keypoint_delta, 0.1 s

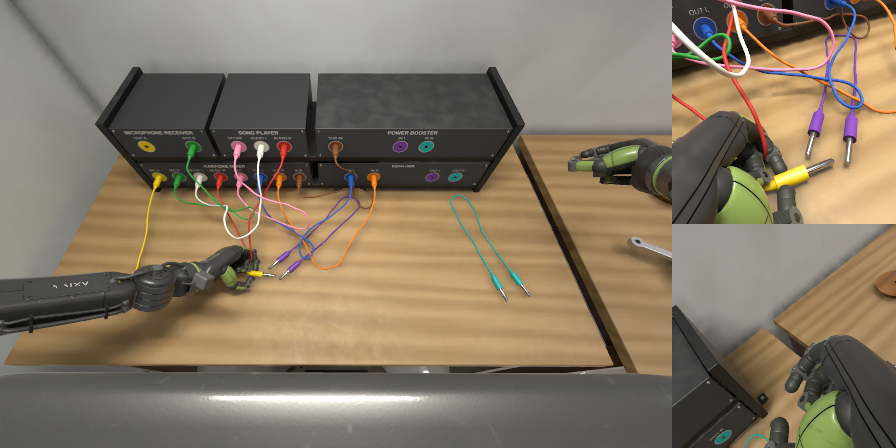R 430 378 371, -51 66 55, 81 18 55, 14, tips 17 26 106, 17 67 108, 6 43 74, -10 40 66, -22 39 59. L -191 643 253, 52 85 -8, -17 1 -99, 3, tips 18 -34 106, 18 -59 108, 6 -44 74, -10 -40 66, -21 -39 59. Base. Head 0 58. Camera 640, 0 85 53, 100 0 0

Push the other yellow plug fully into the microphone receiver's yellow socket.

R500500500496499497503501502t500500500i500500500m500500500r500500500l500501500 L500503498502500503500501494t500497499i501504498m500500497r500499497l500500498 B500500500
